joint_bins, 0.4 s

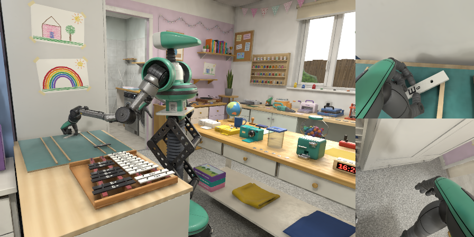R joints -15 8 0 138 0 -97 0, 316 -242 64, -24 -14 -96, 97 1 -24, 96, tips 15 -12 123, 21 106 124, 4 106 125, -13 107 122, -28 104 102. L joints 30 18 -7 69 34 -58 2, 612 250 9, 0 -27 -96, -100 0 0, 7, tips 18 -30 107, 18 -62 108, 7 -43 68, -10 -40 59, -21 -39 54. Torso joints 324. Base. Camera -463 1423 442, 28 -94 -20, -96 -29 3

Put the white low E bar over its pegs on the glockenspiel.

128 128 128 128 128 128 128 255 128 128 128 128 128 128 128 128 128 128 128 128 128 128 128 126 132 130 145 127 115 135 0 128 127 127 128 129 127 128 128 126 128 127 127 128 128 127 128 128 128 128
